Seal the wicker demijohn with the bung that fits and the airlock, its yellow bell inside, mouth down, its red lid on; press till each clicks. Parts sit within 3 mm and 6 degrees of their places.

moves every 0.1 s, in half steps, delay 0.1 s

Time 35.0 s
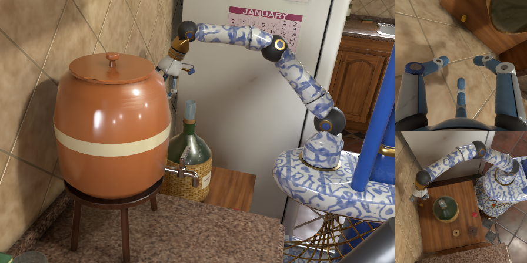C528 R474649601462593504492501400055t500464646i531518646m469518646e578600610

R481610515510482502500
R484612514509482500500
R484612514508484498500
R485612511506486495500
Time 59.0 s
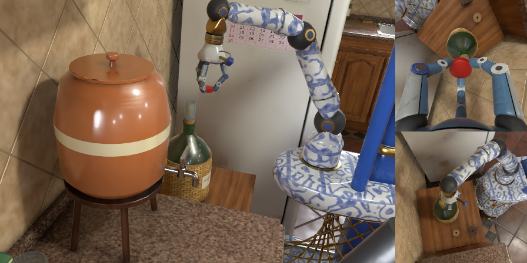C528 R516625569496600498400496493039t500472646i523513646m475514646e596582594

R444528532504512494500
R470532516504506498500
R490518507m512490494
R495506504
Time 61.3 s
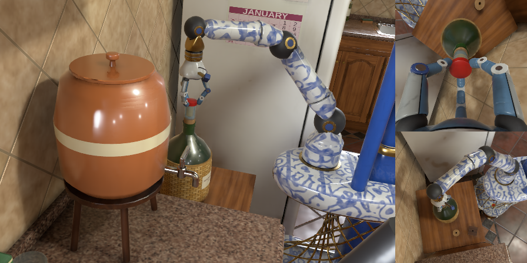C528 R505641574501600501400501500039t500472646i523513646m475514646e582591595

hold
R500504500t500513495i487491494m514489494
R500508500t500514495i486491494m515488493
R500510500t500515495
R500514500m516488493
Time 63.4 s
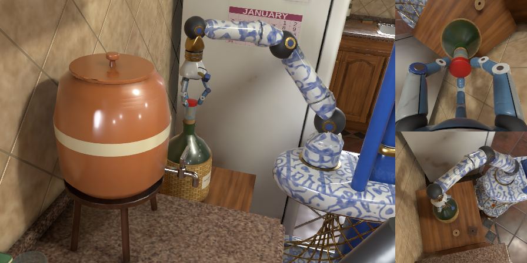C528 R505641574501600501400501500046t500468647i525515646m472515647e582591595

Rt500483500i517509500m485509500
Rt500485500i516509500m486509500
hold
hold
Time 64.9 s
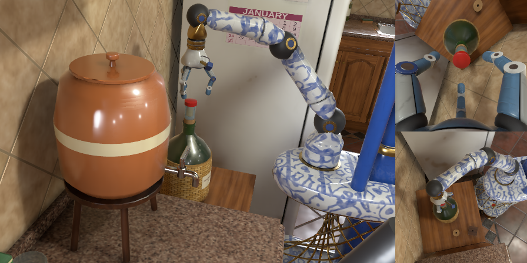C528 R507630574499600501400499500091t500447647i546527646m454527647e584590593

R591464507497500528500
R592476504497500528500
R586480505496500526500
R569486506498500521500
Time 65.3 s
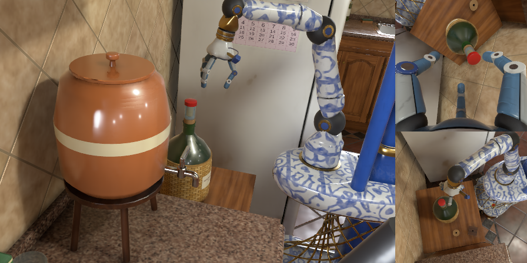C528 R524622575480598499402480500091t500447647i546527646m454527647e616574591

R548490504498500514500
R528492503499500507500
hold
hold
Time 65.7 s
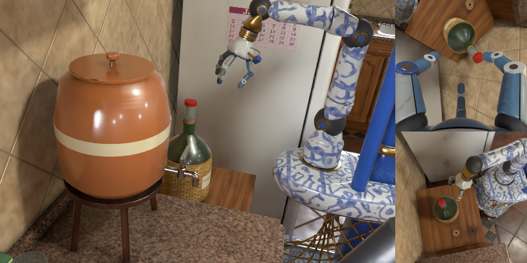C528 R535619576467595497405467500091t500447647i546527646m454527647e636573574

hold
hold
hold
hold
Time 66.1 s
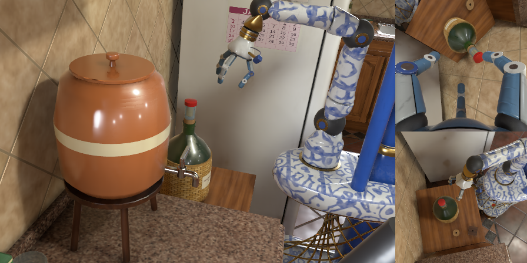C528 R535619576468595498405468500091t500447647i546527646m454527647e636573574

hold
hold
hold
hold
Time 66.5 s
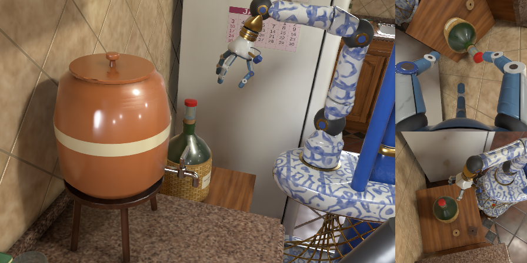C528 R535619576468595498405468500091t500447647i546527646m454527647e636573575

hold
hold
hold
hold
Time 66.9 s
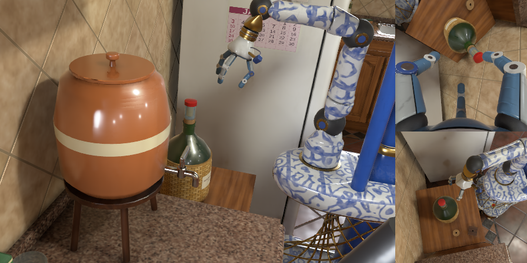C528 R535619576468595498405468500091t500447647i546527646m454527647e636573575

done
